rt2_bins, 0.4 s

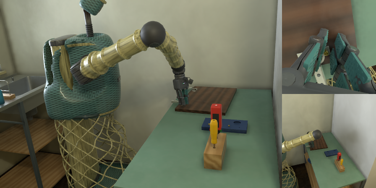R 603 -35 46, 11 -11 -99, -70 -71 0, 16. Base. Camera 719 -1739 702, -21 92 -32, 98 18 -9

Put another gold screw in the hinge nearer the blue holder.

0 133 122 153 131 123 133 219 128 128 128
